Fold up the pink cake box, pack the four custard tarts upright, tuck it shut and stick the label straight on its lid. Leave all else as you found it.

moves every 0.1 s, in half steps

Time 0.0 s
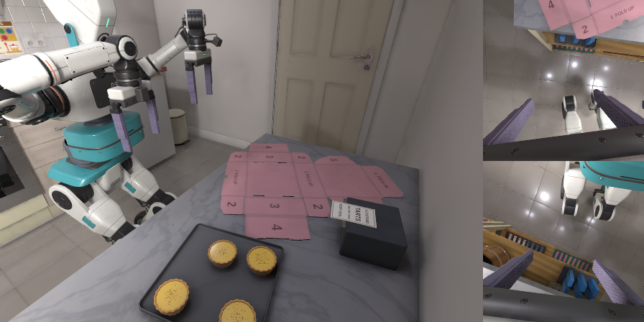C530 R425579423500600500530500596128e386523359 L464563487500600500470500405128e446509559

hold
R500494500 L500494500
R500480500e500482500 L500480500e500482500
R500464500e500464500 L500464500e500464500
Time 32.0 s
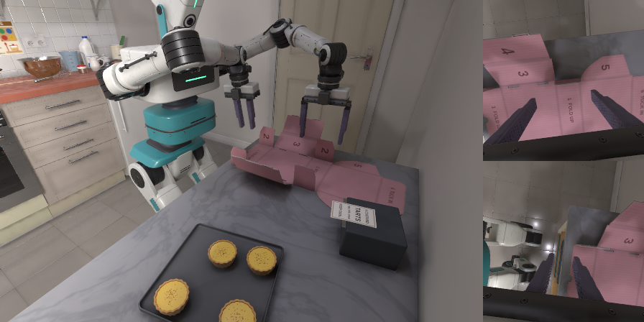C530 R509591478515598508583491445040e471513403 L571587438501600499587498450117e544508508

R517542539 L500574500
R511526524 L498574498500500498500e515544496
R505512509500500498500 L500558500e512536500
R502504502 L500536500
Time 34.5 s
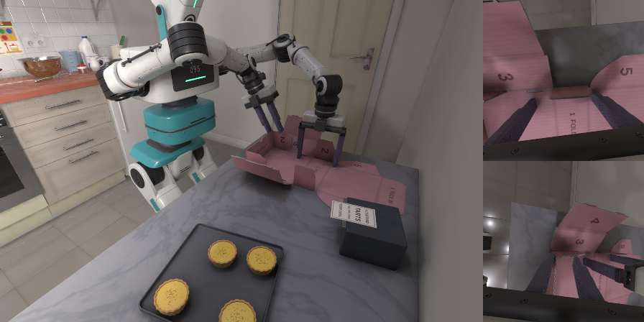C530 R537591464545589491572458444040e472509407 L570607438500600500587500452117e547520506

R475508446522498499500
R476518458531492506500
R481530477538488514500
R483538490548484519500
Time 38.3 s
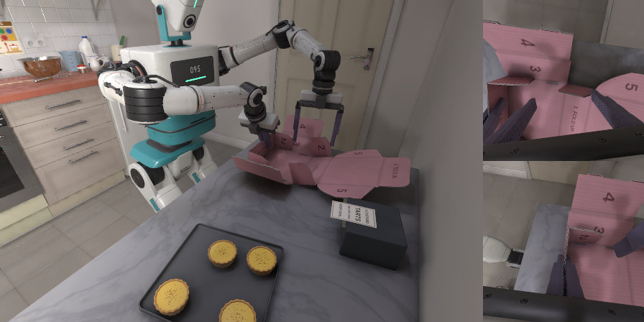C530 R528600456528585546585501447002e453534377 L565590444496600495596502471117e547508518

L460480527499500510500e503486537
L458486528499502510500e503488539
L455494530499502510500e503490539
L453502530499500510500
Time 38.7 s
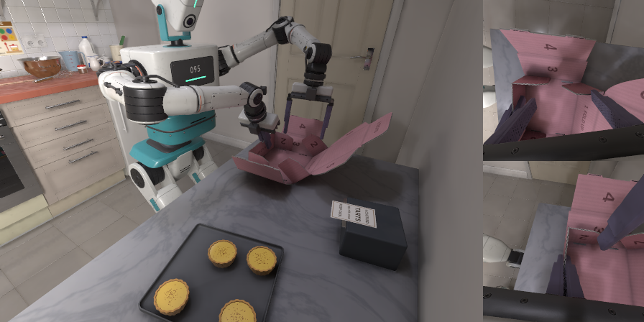C530 R528600456528585546585501447002e453534377 L557586449491599492595506470117e548505527

L455508530499500510500
L462514527501500510500
L471516520501500508500
L482512512501500506500
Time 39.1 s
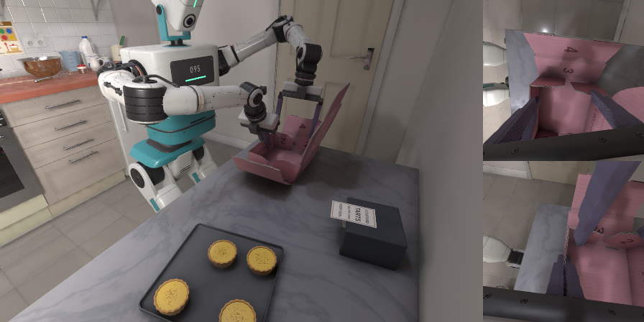C530 R528600456528585546585501447002e453534377 L549587455487599490595510470117e548504534

hold
hold
hold
L495508503501500504500
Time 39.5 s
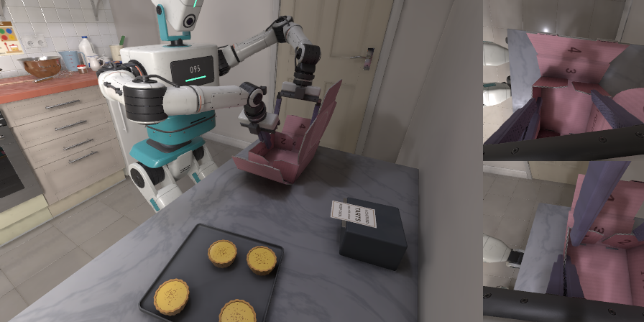C530 R528600456528585546585501447002e453534377 L549588455486599490595510470117e548504534

L491510507
L488512510
L488514510500498502500
L491520507496498497500
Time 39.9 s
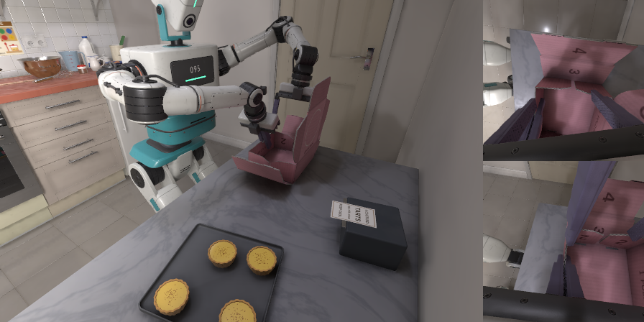C530 R528600456528585546585501447002e453534377 L546589456486598489595511470117e549505536

L497524504495498495500
L500526502497498495500
L502526500500498498500
hold
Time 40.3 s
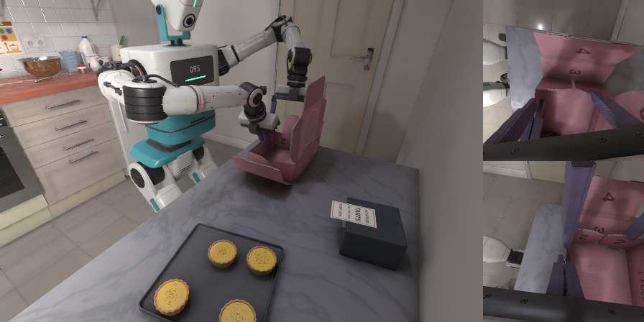C530 R528600456528585546585501447002e453534377 L546590457490598485596505471117e548504539

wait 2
R502508498500502502540
R502508498500502502540
R502508498500502502540
R502508498500500502540
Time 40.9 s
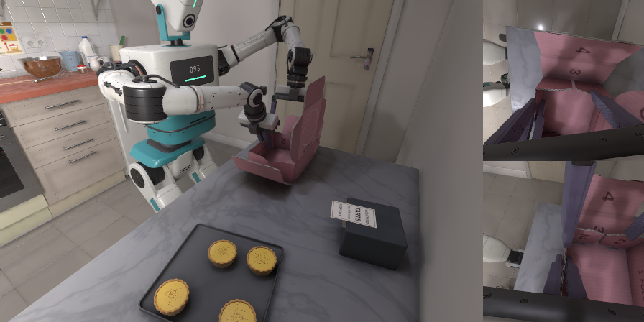C530 R528601456528585545584501446019e453534377 L546590457490598485596505471117e548504539

R502504500500500500537
hold
hold
hold
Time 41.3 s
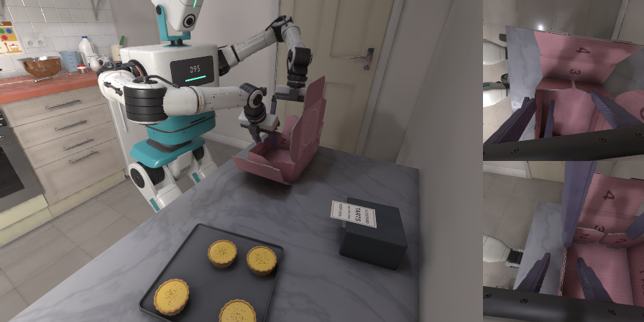C530 R528601456528585545584501446056e453535377 L546590457490598485596505471117e548504539

R502498498
R499490494
R494478487
R486456474
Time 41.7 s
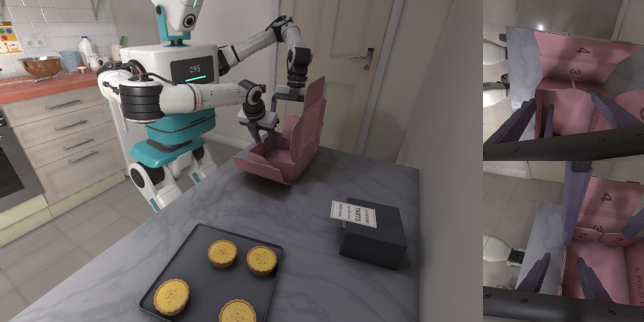C530 R527597454528585545584501446056e451533376 L546590457490598485596505471117e548504539

R481440463500498500500
R478438456498492500500
R477444450494482497500
R475460436487464490500
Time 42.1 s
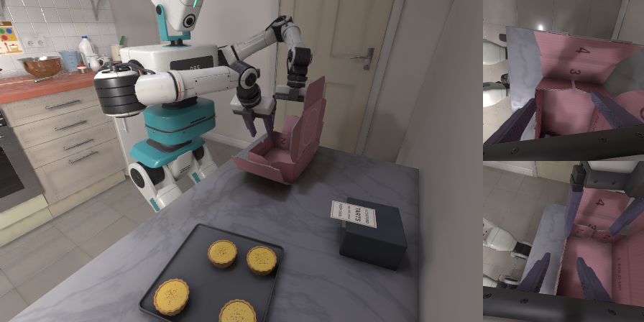C530 R521584444526586545589496455056e443528372 L546590457490598485596505471117e548504539

R473474423480446485500e468492485
R470480415476436484500e469490488
R471482409474430484500
R471482405474428482500
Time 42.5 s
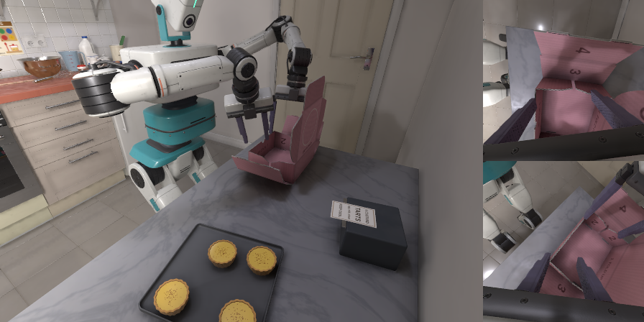C530 R514579425517591539598480505056e436527368 L546590457490598485596505471117e548504539

R471482405474430482500
R471482405474430482500
R471482407474430482500
R473482407474432482500
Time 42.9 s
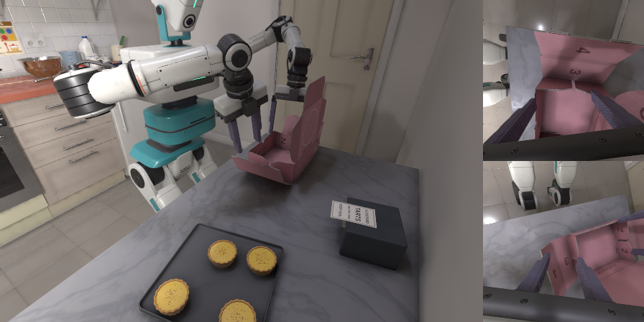C530 R507575404512595529577473557056e429527366 L546590457490598485596505471117e548504539

R476486410476436482500e465494491
R484498417484450486500e467500491
R491512424492468489500e471512492
R499532433503484490500e475524492
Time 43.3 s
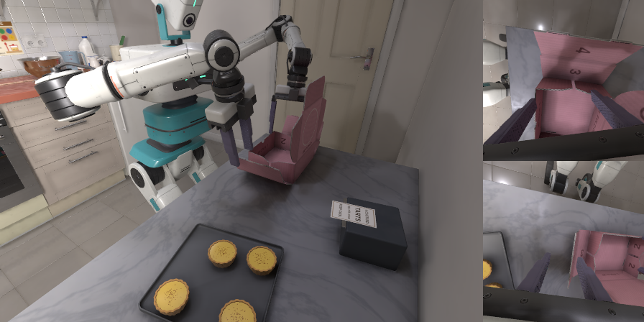C530 R504575387515596524552472581056e422527364 L546590457490598485596505471117e548504539

R505548448512496490500e475532492
R508562473516500490500e471534494
R509566495516500490500e475538494 Le501504496
R508552503513500492500
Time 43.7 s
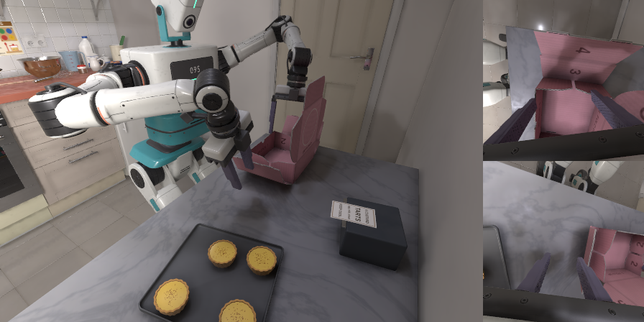C530 R505588382522591535548459577056e417535363 L546590457490598485596505471117e548504539

R506532503509502495500
R504516501
R502506500500500498500
hold
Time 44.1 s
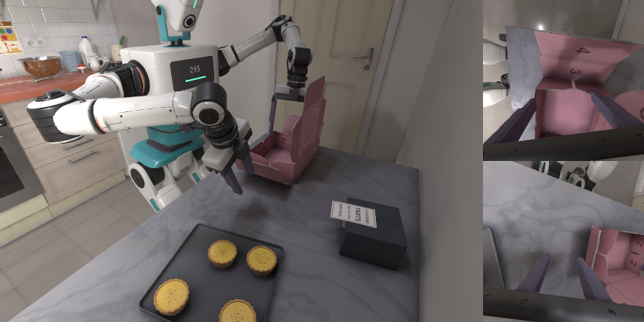C530 R505590382524590537548456576056e415538362 L546590457490598485596505471117e548504539

hold
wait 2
R504504499
R506504499
hold
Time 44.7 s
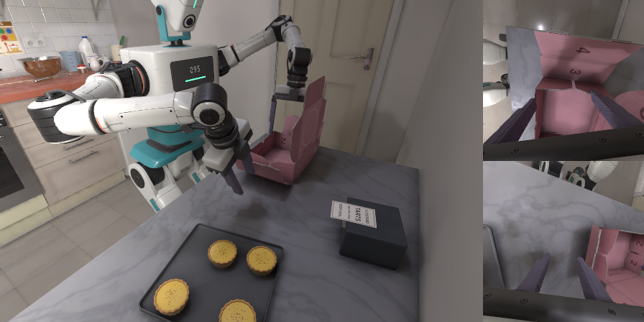C530 R506591382524590537548456576056e415538362 L546590457490598485596505471117e548504539

hold
R502502500
R509504509507500497500
R519508525513500494500
R532512547522500487500
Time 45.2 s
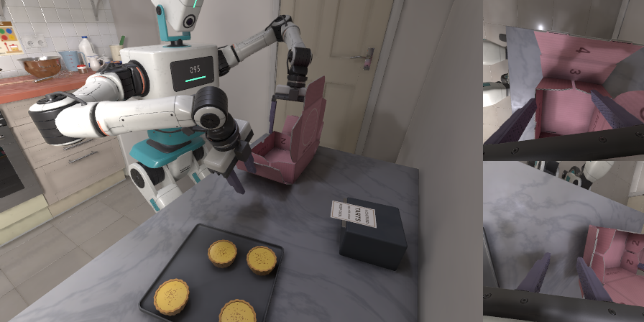C530 R507591385526587541547451574056e415540363 L546590457490598485596505471117e548504539

R543514565531500480500
R545510567531500480500
R544504563529500482500
R540500560524500485500
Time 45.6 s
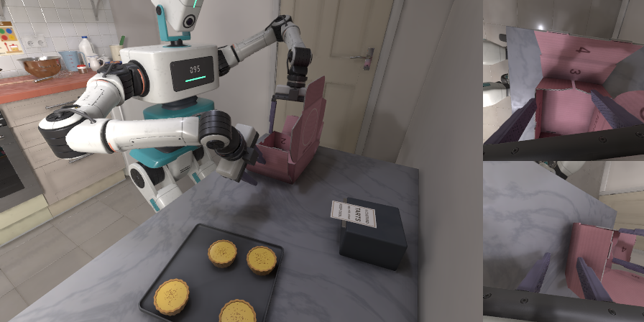C530 R516593399537571559538430561056e416548363 L546590457490598485596505471117e548504538

R537498554520500489500e509522505
R533490551518500488500e514514504
R531484549515500492500
R532482545507500497500
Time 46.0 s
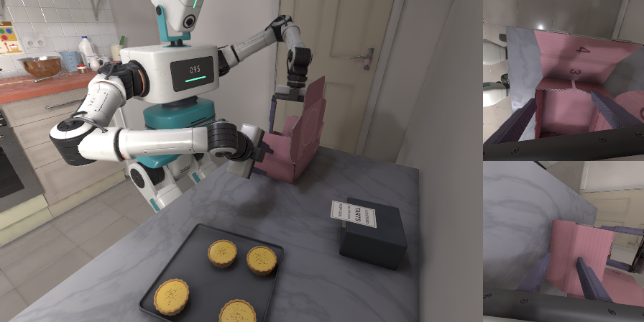C530 R523590411543559568531419550056e419552364 L546590457490598486596505471117e548504539

R530486543495500503500
R522496531482500512500
R514504518469500520500
R508510511462500525500
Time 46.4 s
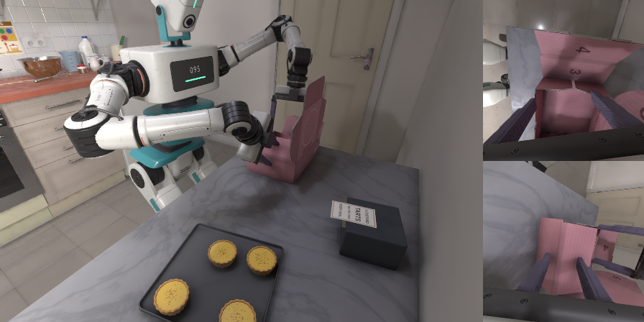C530 R528588418538570560537428559056e428546365 L546590457490598486596505471117e548504539

R507514507460500527500
R506516503458500526500
R506518503456500528500
R504522501456500528500e578442546
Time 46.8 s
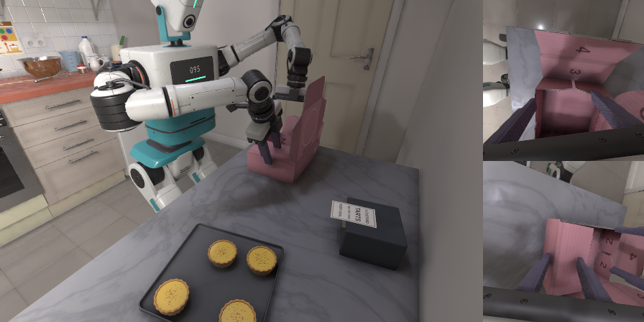C530 R529590419522591535548458577056e443534371 L546590457490598486596505471117e548504538

R504524499458500528500
R501528494460500527500
R499530490461500521500
R504526486467502505500
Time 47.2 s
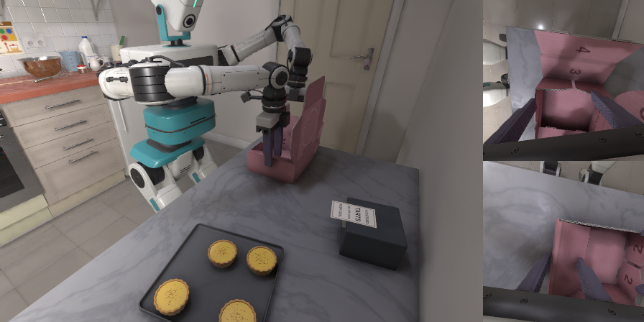C530 R529595419504600506553493585057e458525383 L546590457490598485596505471117e548504538

R515520482474502486500
R526518475471500466500
R534516471465500451500
R537512469464500442500
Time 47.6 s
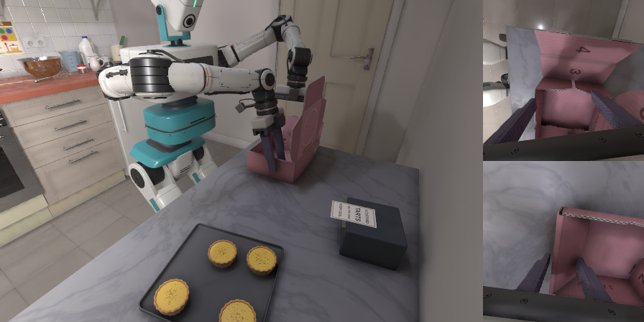C530 R533599414527595482553501585057e456522382 L546590457490598485596505471117e548504538

R536510471464500440500
R536508475464500442500
R534504477467500447500
R527502484475500460500
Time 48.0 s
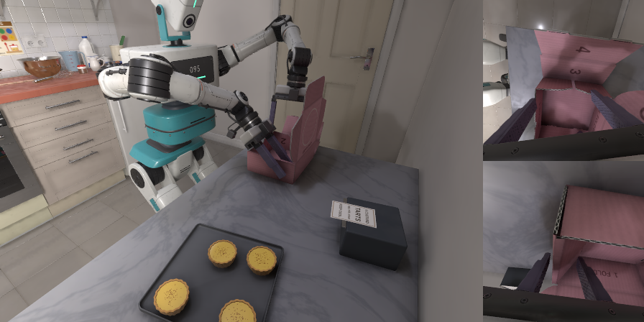C530 R540600409563567461553500585057e456525381 L546590457490598485596505471117e548504538

R518502488485502476500
R509502491493502489500
R505502495
R503502496498500500500
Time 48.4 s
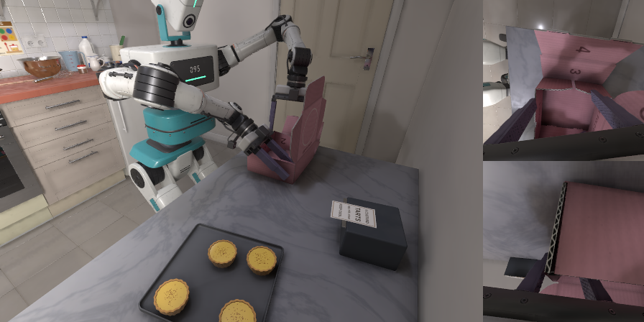C530 R542600408570557456553499585057e458528382 L546590457490598485596505471117e548504539

hold
hold
R499504492500500502460
R496506487500500502460
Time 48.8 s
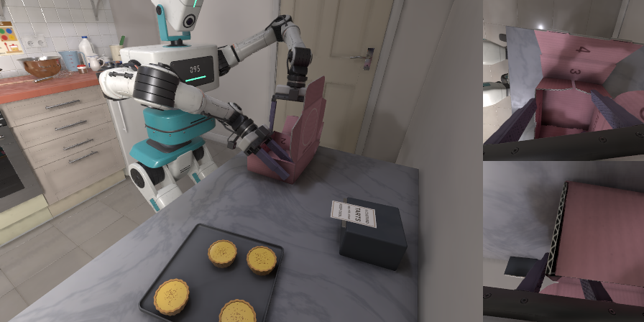C530 R542600408570556456553500585057e458528381 L546590457490598485596505471117e548504539

R496504487500502500460
hold
R501502496500500502460
R499502492500502502475
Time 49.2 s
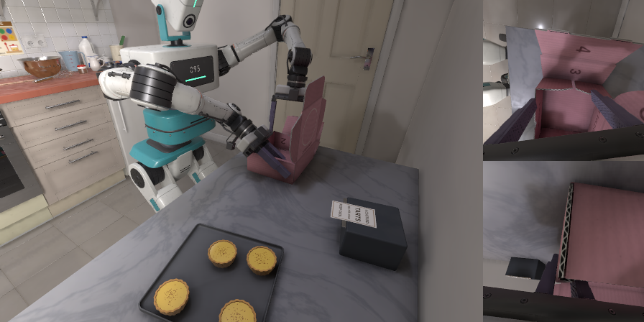C530 R541600407570556457553499585019e456528380 L546590456490598485596505471117e548504538

hold
hold
hold
hold
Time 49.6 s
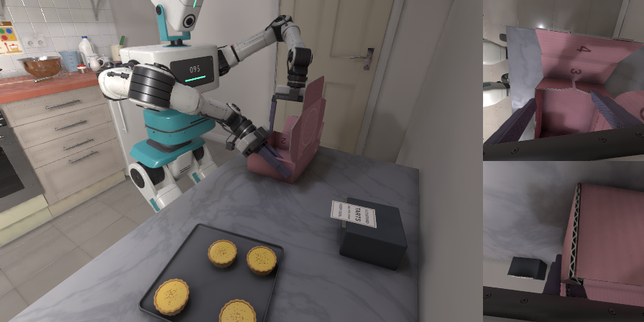C530 R541600406570556456554500584008e456528380 L546590456490598486596506471117e548504538

hold
R505508505 L501512504500498498460
R505510505 L499496506500500498460
R503512505 L498472512500502500460
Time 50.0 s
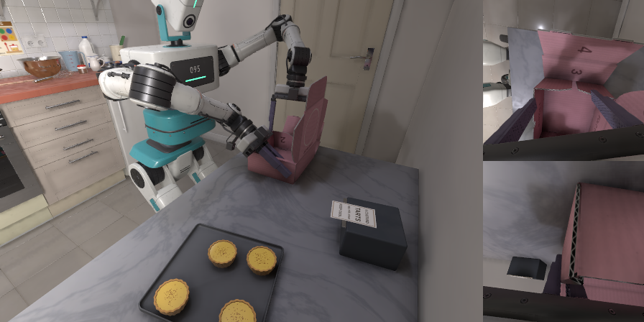C530 R541600406570556456554500584008e456528380 L545589458490599486596505471117e548503539

L500452512498506500500
L505458519497522495500
L515476524495538493460
L524486532493556491479
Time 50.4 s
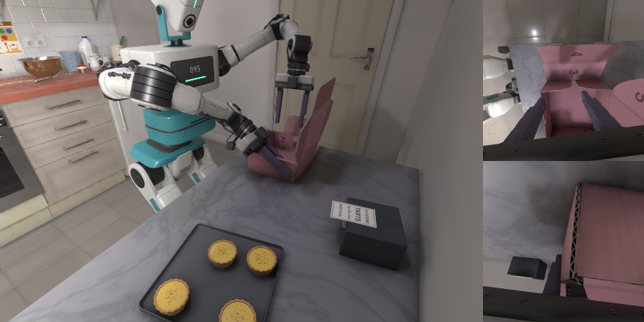C530 R541600406570556456554500584008e457528381 L547581462491598484587500451077e547503546

L529488538492570489500e502518545
L530488543490576488500e499520548
L530488543490578486500e499526546
L530488543490580486500e498526544
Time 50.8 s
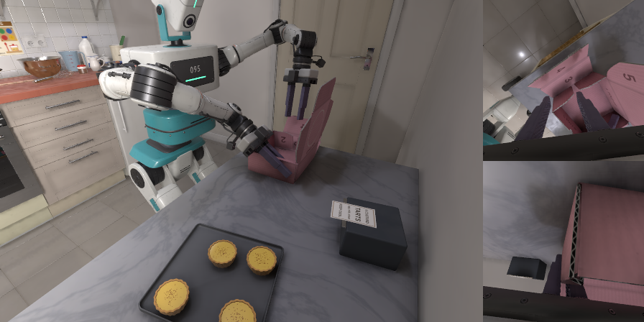C530 R541600406570556456554500584008e457528381 L554578472491598481546488412056e547508557

L530488543490580486500
L531488541490580486500
L530488543490578486500
L531488541492576487500
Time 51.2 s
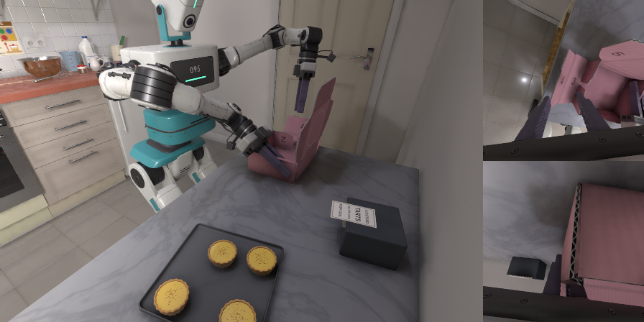C530 R541600406570556456554500584008e457528381 L560574481489597479487478403056e546514566

L531490539492572489500e493510523
L533498535491558491500
L540510534491540495500
L548528529490522501500
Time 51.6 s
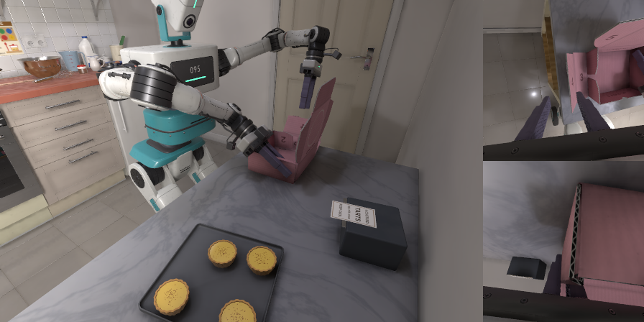C530 R541600406570556456554500584008e457528381 L568575489486596477450473418056e545517571

L551544521487508506500
L533560509484502510500
L512568498482500510500
L501556494485500508500
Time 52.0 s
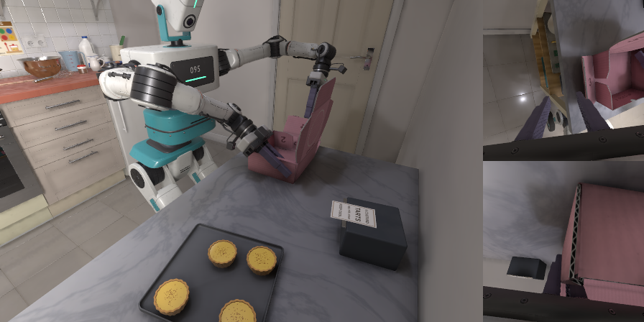C530 R541600406570556456554500584008e457528381 L574588491478591466451460423056e545525574

L499538494491498505500
L499518496495498503500
L500506498
hold
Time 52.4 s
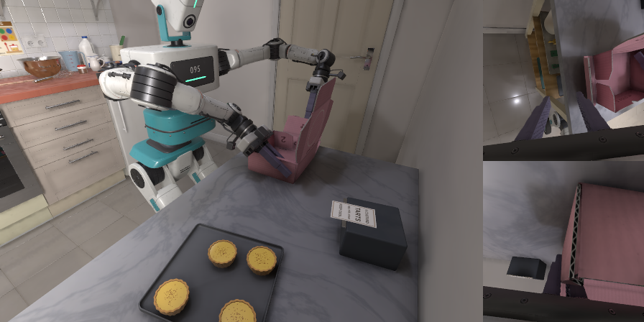C530 R541600406570556456554500584008e457528381 L574591490476590463452456424056e545528576

hold
hold
hold
L494504487493500503500
L484506471487500508500
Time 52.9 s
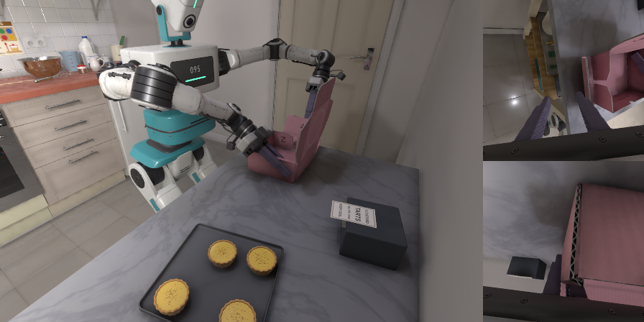C530 R541600406570556456554500584008e457528381 L572591488475588460453453425056e545528576

L473510452478500515500
L465512432469502520500e508512489
L462508430469500520500e508514489
L463502434473500516500
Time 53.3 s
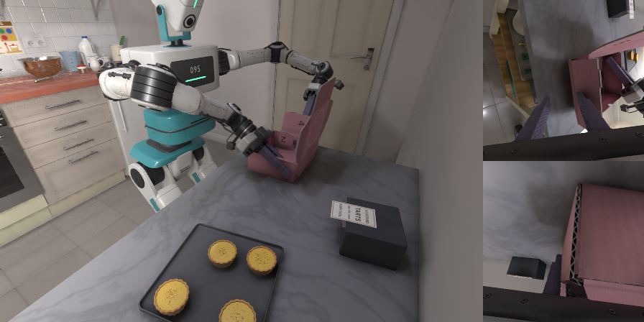C530 R541600406570556456554500584008e457528381 L564593475464574443461432438056e546531574

L464498440476500515500
L465494445478500513500
L467488449482500512500
L471482451486500510500
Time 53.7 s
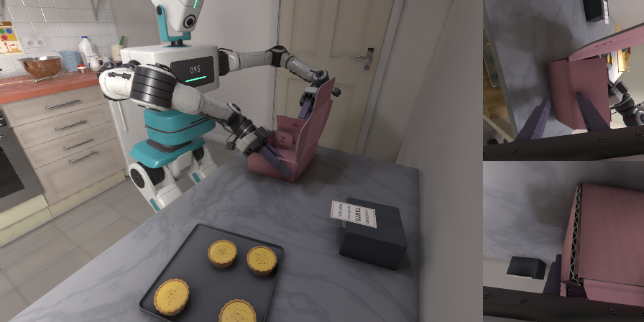C530 R541600406570556456553500585008e457528381 L557591463457560433468420449056e547535572

L472480454495500503500
L474484456505500497500e509480477
L480494467518500488500
L487504480531500482500
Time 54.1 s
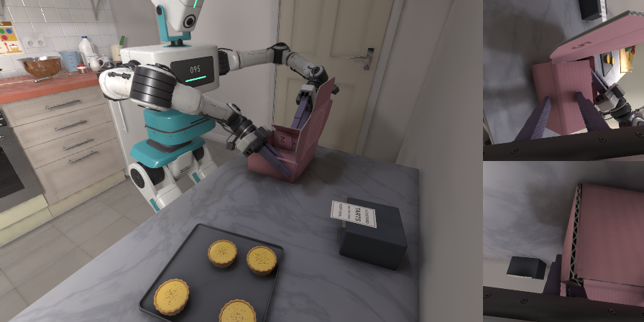C530 R541600406570556456553500585008e456528381 L552588455460567437464426443056e550531566

L494510487538500477500
L495512491540500473500
L497516493542500472500e506434426
L499518496544500474500e502434415
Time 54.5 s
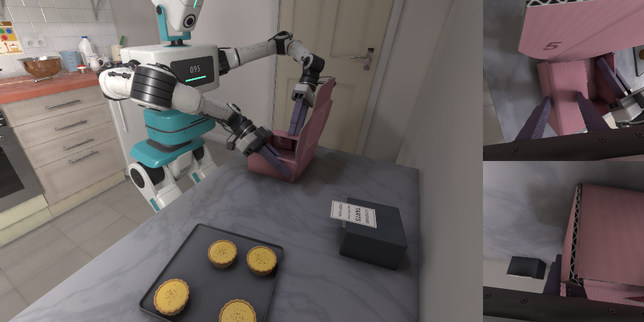C530 R541600406570556456553500585008e457528381 L551590453476589461452454425056e552519554

L501520496544500474500e495438406
L502524498544500472500
L506528503542500474500
L509530505536500475500
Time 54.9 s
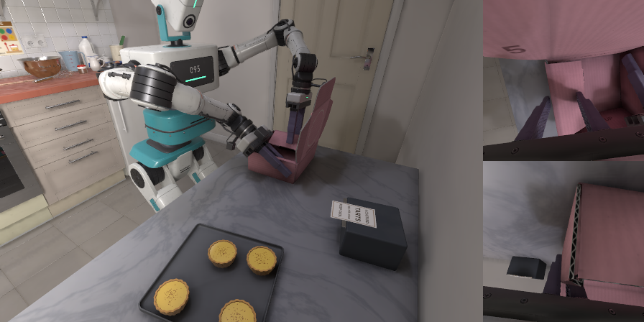C530 R541600406570556456554500584008e457528381 L551595453494599491447490416056e550508533

L514526502518498472500
L521520495498498469500
L532518490480500459500e499492520
L541514484469500449500e509510536
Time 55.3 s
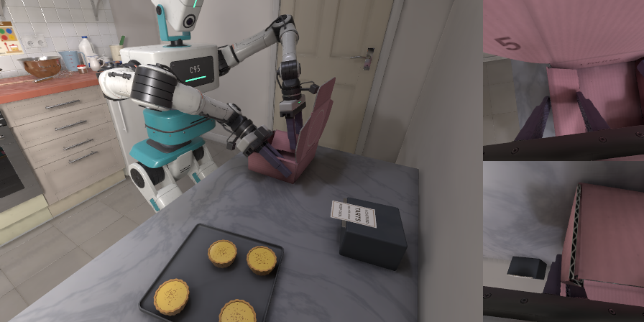C530 R541600406570556455554500584008e457528381 L556599452522597486446501416056e548504529

L539512479465500445500e509514521
L539510479465500445500
L537506479465500445500e514534490
L535504479465500447500e523566483
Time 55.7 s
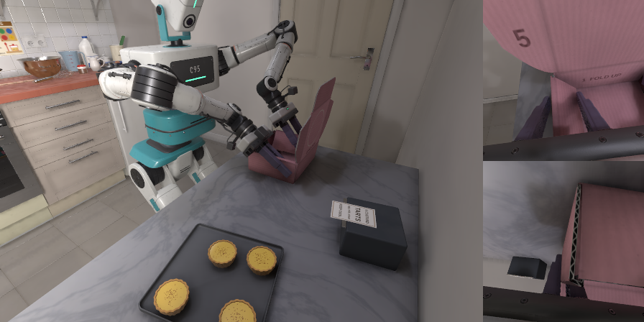C530 R541600406570555455554500584008e457528381 L563601448558573464446501416056e550509530

L529500484472500458500e520564485
L520498489482500473500
L513500494490498484500
hold
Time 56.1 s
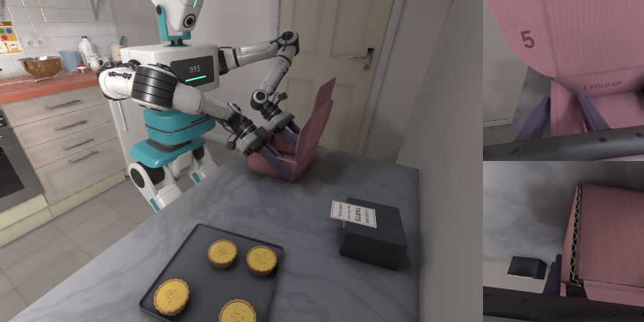C530 R541600406570556455554500584008e457528381 L566600446569556455446499416056e553518528

hold
hold
L507504505502500500460
L511504510502500500460
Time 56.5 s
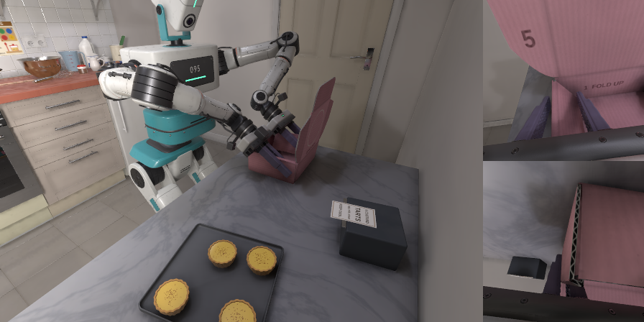C530 R541600406570556455554500584008e457528381 L567601447569557455446500416056e553519528

L509502509500500500460
L503502505500500500460
L502500502500498500472
hold
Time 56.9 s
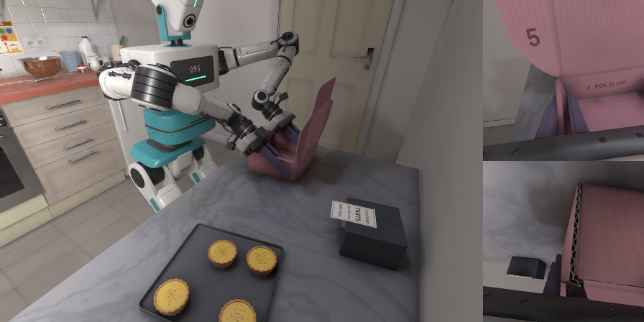C530 R541600407570555456554500584008e457528381 L567601448569557455446499416017e553519530

L502502498
hold
hold
hold
hold
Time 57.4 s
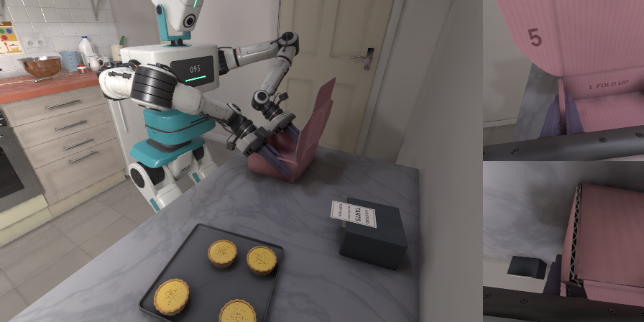C530 R541600406570555455554500584008e457528381 L568601448570556456446500416008e553519530

hold
R500512502502498502509 L499502496500500502509
R502512502 L499502494
R503516505502500502500 L497506493
R507520505 L497508493
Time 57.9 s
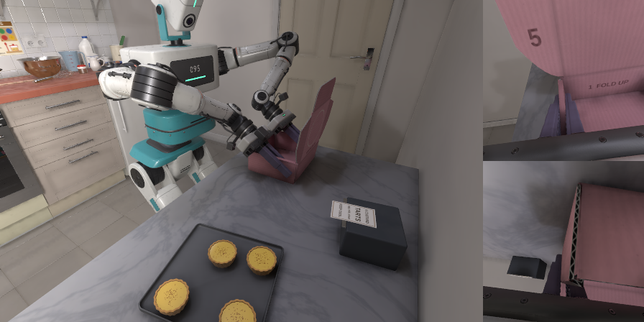C530 R541600406570555455554500584009e457528381 L568601448570556456446500416009e553519530

R507528505498500502500 L497514492500500500500
R508534503496500499509 L497522492500500498500
R508538503494500499500 L499528492501500496509
R507532505494500499500 L499532492501500494500
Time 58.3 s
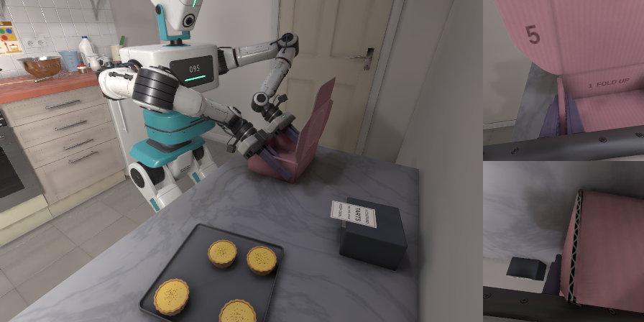C530 R542602406570555455553501584010e458530381 L568602448571555455446501416010e553520529

L499528492
L499532492501498494500
hold
hold
L501528492501500492500
